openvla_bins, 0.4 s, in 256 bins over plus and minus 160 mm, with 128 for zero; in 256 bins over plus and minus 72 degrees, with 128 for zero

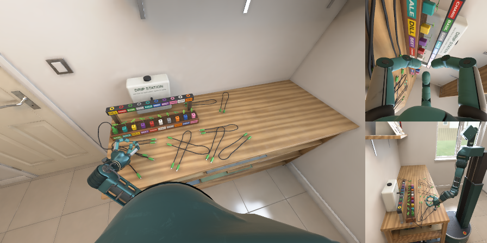R -282 112 676, 17 -62 77, 26 -72 -64, 25, tips 0 -21 137, 18 10 136, -18 10 137. Base. Camera 708, 0 -64 -77

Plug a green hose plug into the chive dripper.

159 130 138 119 118 180 42 128 128 128 128 128 128 128 128 128 128 128 128
